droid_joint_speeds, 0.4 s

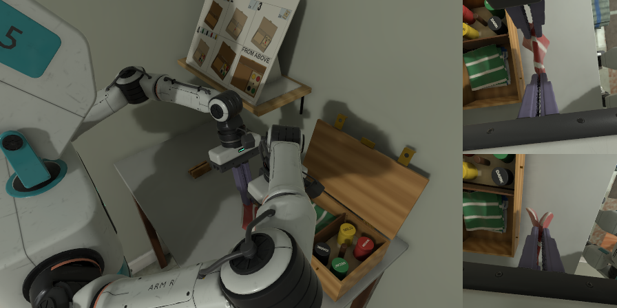R joints 129 39 -125 98 -58 75 136, 466 -193 207, 0 9 -100, -100 -1 0, 8. L joints 104 6 -92 77 109 -76 -19, 465 -99 206, 0 -29 -96, -100 -1 1, 4. Torso joints 321. Base. Camera 143 -538 818, 41 65 -64, 82 -58 -5

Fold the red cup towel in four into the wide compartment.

[0.00, 0.00, 0.00, 0.00, 0.00, 0.00, 0.00, 0.94, 0.00, 0.00, 0.00, 0.00, 0.00, 0.00, 0.00, 0.96, 0.000, 0.000, 0.000, 0.000]
